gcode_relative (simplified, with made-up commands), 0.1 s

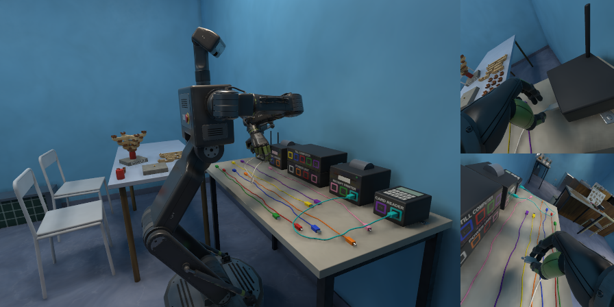R 319 -15 120, 15 -9 -98, -20 -98 6, 6, tips 14 36 124, 25 57 126, 7 57 125, -10 43 56, -22 42 51. L 436 324 70, 15 9 -99, 13 -99 -7, 25, tips 15 -27 124, 23 -67 126, 7 -67 125, -10 -40 64, -21 -39 59. Base. Camera -278 -1049 444, 35 91 -24, 93 -37 -5

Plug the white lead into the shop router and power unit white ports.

T1 G91 G1 X-3.4 Y3.2 Z-10.4 A0.0 B0.0 C0.0 S0.0
T2 G91 G1 X-20.8 Y5.6 Z6.7 A0.0 B0.1 C0.5 S24.2
